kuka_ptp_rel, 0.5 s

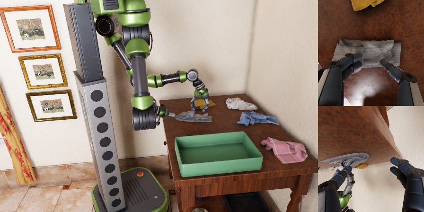R joints -69 -39 117 -66 -77 -17, 319 -64 824, 69 46 -56, -55 84 1, 89, tips 0 -54 146, 12 52 147, -12 53 147. L joints -35 20 81 8 -68 166, 521 -108 827, -8 9 -99, 65 -75 -12, 40, tips 0 29 146, 12 -28 147, -12 -28 147. Torso joints 629. Base. Camera -327 -1252 1542, 39 81 -43, 89 -46 -5

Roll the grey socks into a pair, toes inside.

R: PTP_REL {A1 -0.05, A2 0.01, A3 0.00, A4 0.00, A5 -0.05, A6 0.01}
R: GRIP(89.8)
L: PTP_REL {A1 -0.56, A2 2.70, A3 -7.02, A4 1.72, A5 8.90, A6 -0.96}
L: GRIP(40.2)
